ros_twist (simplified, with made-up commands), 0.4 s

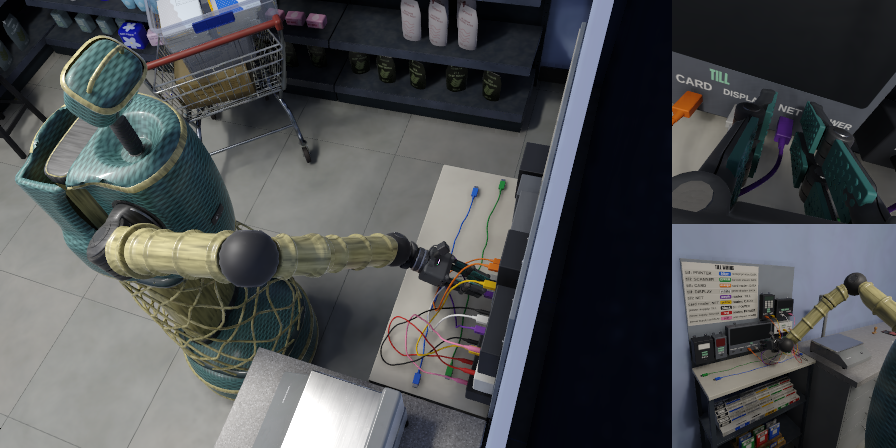R 931 21 104, 95 0 -33, 0 -100 1, 25. Base. Camera 1036 -681 1503, -31 46 -83, 92 35 -15

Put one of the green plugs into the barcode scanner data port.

twist: {linear: {x: -0.081, y: 0.086, z: 0.029}, angular: {x: -0.04, y: 0.47, z: 0.48}}
gripper: {position: 0.025}
cmd_vel: {linear: {x: 0.000, y: 0.000}, angular: {z: 0.000}}
